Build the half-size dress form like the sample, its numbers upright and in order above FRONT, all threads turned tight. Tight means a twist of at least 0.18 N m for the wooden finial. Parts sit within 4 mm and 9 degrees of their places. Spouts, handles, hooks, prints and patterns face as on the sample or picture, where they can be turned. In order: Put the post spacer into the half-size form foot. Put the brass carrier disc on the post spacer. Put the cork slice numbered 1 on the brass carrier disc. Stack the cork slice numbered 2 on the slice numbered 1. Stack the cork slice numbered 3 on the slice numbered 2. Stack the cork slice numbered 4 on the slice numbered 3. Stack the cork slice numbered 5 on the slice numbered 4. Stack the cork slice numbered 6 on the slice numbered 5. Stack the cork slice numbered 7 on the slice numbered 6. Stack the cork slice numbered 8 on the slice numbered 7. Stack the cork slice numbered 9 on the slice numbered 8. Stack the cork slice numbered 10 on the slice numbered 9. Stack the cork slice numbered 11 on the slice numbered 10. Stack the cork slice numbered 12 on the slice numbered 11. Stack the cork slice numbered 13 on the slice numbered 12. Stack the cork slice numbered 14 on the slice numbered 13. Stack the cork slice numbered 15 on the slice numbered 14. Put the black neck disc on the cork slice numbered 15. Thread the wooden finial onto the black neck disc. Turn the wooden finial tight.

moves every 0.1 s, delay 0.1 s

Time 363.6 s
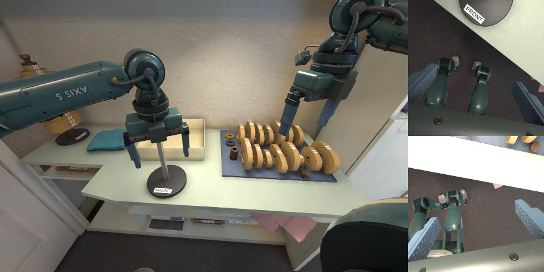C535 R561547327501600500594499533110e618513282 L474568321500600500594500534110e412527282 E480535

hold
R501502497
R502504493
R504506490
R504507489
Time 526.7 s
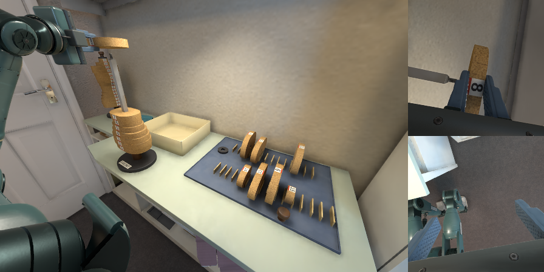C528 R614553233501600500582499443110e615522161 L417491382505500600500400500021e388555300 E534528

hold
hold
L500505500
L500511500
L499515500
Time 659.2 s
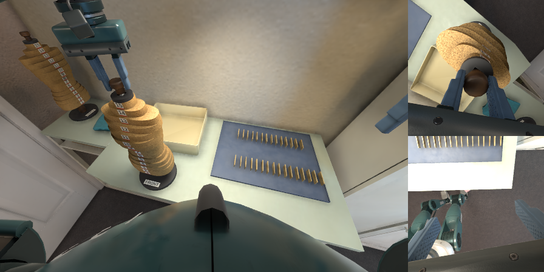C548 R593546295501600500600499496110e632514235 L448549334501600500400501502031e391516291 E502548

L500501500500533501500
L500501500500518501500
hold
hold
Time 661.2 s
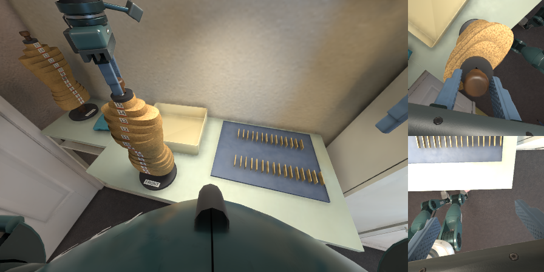C548 R593546295501600500600499496110e632514235 L448549334500600500549500413041e392509288 E502548

L500499500501449500500
L500500500501448500500
L500500500500448500500e501492497
L500500500500448501500
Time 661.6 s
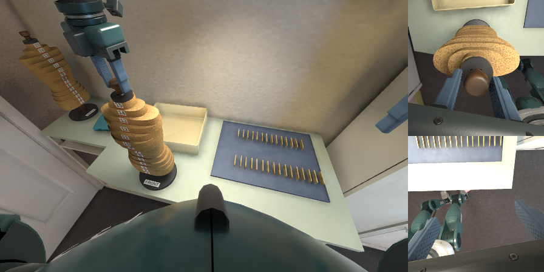C548 R593546295501600500600499496110e632514235 L448549334500600500593500463041e392507287 E502548

L500500500500448501500
L500500500500448500500e502493496
L500500500501449500500
L500500500501449501500
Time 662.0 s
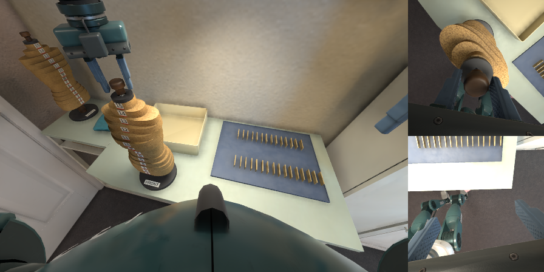C548 R593546295501600500600499496110e632514235 L448549334500600500587500549041e393503285 E502548

L500500500500449501500e503490496
L500500500500448500500
L500499500501448500500
L500500500501450501500
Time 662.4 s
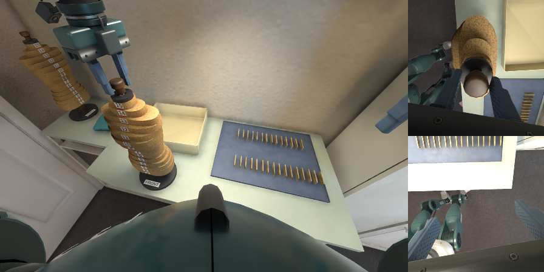C548 R593546295501600500600499496110e632514235 L449549334500600500537500593041e394500283 E502548

L500500500500458500500e503492496
L500500500500469500494
L500500500500490500500
L500501500500511500494
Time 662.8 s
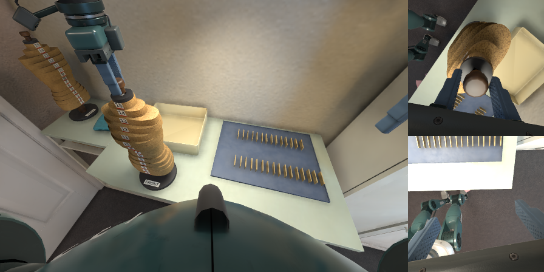C548 R593546295501600500600499496110e632514235 L449549334500600500474500597035e395497282 E502548

L499501500500531500494
L500501500500545500494e497507503
L500501500499551499500
L500501500499553499494
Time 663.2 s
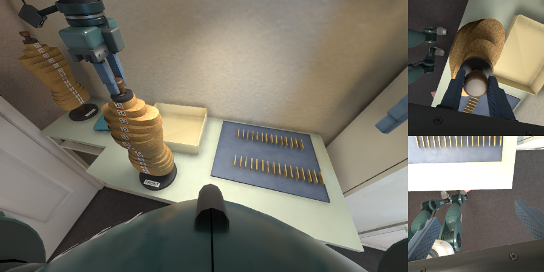C548 R593546295501600500600499496110e632514235 L449549334500600500525500597032e394500284 E502548

L500501500500552500500e497508503
L500501499499552500500
L500501499499552500500
L500501499499552499500e498507503
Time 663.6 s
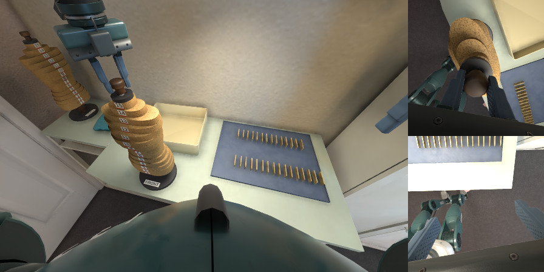C548 R593546295501600500600499496110e632514235 L449549334500600500581500559031e393503285 E502548

L500501499499552499500
L500501499499552500500
L500501499499552500500e499506503
L500501499499552499500
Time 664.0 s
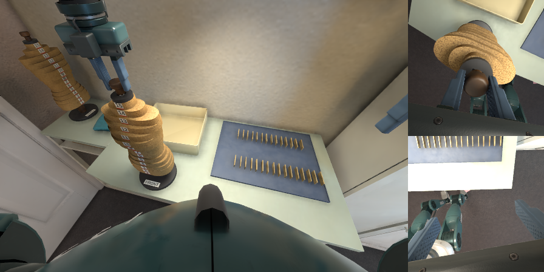C548 R593546295501600500600499496110e632514235 L449549334500600501597500474031e392507286 E502548

L499501499499552499500
L499501499498552500500e500506503
L499501499498552500500
L499501499498552499500
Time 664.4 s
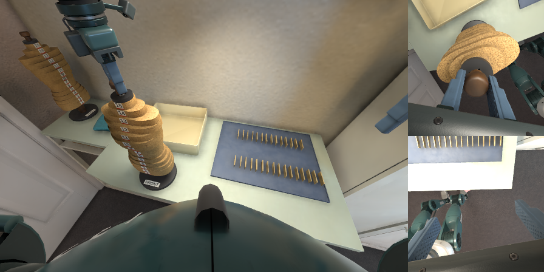C548 R593546295501600500600499496110e632514235 L449549334499600501550501413031e392510288 E502548

L499501499498552499500e500505503
L499500499498552499500
L499500499498552500500
L499500500498552500500e501505504
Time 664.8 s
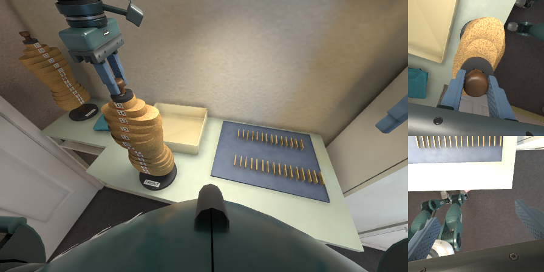C548 R593546295501600500600499496110e632514235 L449549334500600502474502404031e391513289 E502548

L499500500498553500500
L499500500498553501500
L499500500498551501500e502503503
L499500500499552501500
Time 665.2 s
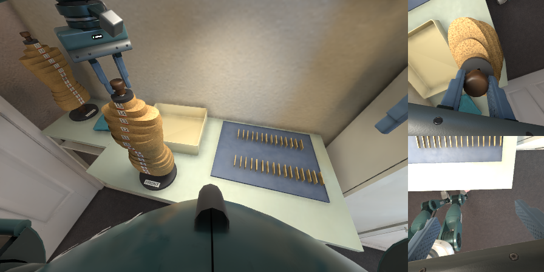C548 R593546295501600500600499496110e632514235 L449550334501600501418502443031e391515290 E502548

L500500500499552501500
L500500500499550501500e502502503
L500500500500542501500
L500500500500532501500
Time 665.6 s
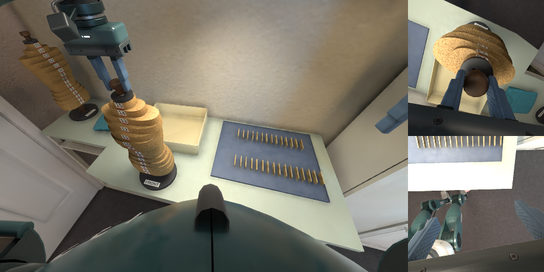C548 R593546295501600500600499496110e632514235 L449550334501600500401501517031e391517291 E502548

L500500500500518501500
hold
hold
L500500500500492501510
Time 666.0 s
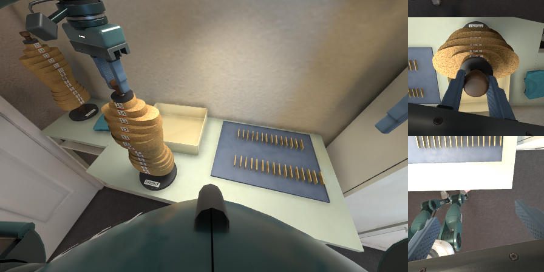C548 R593546295501600500600499496110e632514235 L449550334500600500411500545031e392518291 E502548

L500500500500482501500
L500500500500468501500
L500500500501455501500e500493497
L500500500501449501500
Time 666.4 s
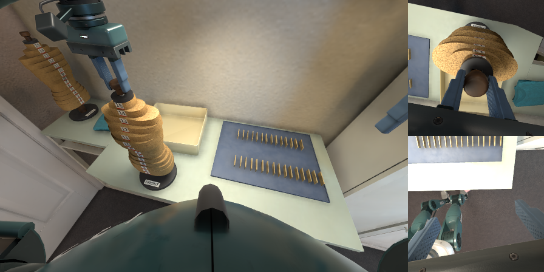C548 R593546295501600500600499496110e632514235 L449550334501600500401501510031e391516291 E502548

L500500500500449502500
L500500500500448501500
L500500500500448501500e500493497
L499500500500448501500
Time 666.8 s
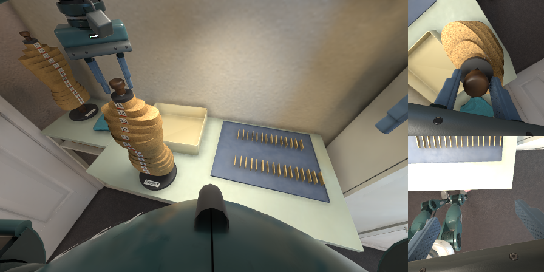C548 R593546295501600500600499496110e632514235 L449550334500600500417500445041e391515290 E502548

L500500500501448501500
L500500500501448500500e500494497
L500500500500448500500
L500500500500448500500e501493497
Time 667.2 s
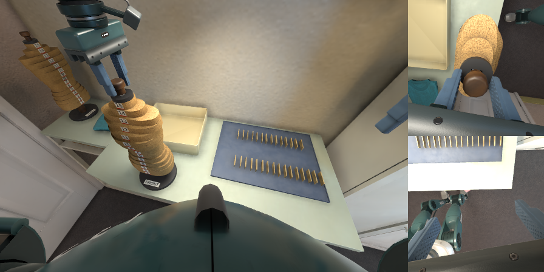C548 R593546295501600500600499496110e632514235 L448550334500600500480500402041e391512289 E502548

L500500500500448501500
L500500500500448501500
L500500500501448500500e501493497
L500500500501448500500
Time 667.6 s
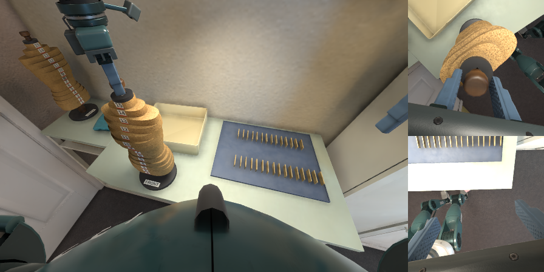C548 R593546295501600500600499496110e632514235 L448550334500600500564500423041e392509287 E502548

L500499500500448500500
L500500500500448500500e502492497
L500500500500449501500
L500500500500448501500
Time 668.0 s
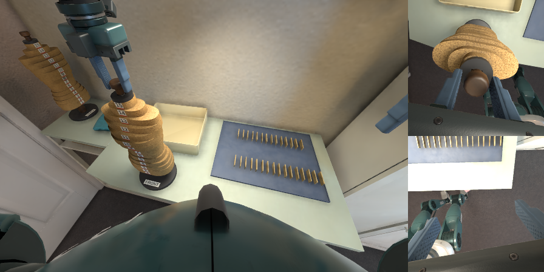C548 R593546295501600500600499496110e632514235 L448550334500600500600500490041e392505286 E502548

L500500500500447500500e502491496
L500500500501448500500
L500500500501448501500
L500500500500448501500
